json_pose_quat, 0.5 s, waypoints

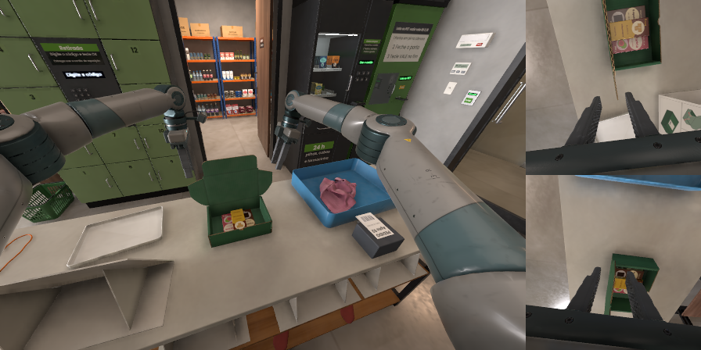R 783 -187 234, -8 28 -96, -99 -12 5, 46. L 746 163 258, -4 0 -100, -99 -11 5, 45. Base. Camera 145 -15 621, 82 -14 -56, -17 -99 0
{"right": {"position": [0.783, -0.187, 0.234], "rotation": [0.080, -0.737, 0.660, 0.123], "gripper": 0.046}, "left": {"position": [0.746, 0.163, 0.258], "rotation": [0.017, 0.746, -0.666, -0.015], "gripper": 0.045}, "base": [0.000, 0.000, 0.000]}

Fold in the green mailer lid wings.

{"right": {"position": [0.775, -0.174, 0.183], "gripper": 0.037}, "left": {"position": [0.742, 0.162, 0.210], "rotation": [0.017, 0.748, -0.664, -0.015], "gripper": 0.032}}
